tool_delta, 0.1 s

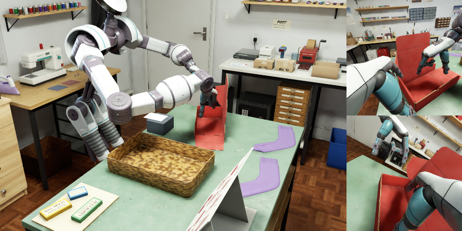R 195 729 1699, -1 100 5, 58 -3 81, 82, tips 22 -13 152, 22 125 154, 8 54 93. L 165 684 1886, -3 87 -49, -93 15 32, 71, tips 22 5 154, 21 -118 155, 9 -54 93. Base. Camera 843, 0 41 91, 100 0 0

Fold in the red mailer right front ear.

R480451471497510513503t500500500i500504499m500500500 L524479521486485524491t500496500i500505501m500500498
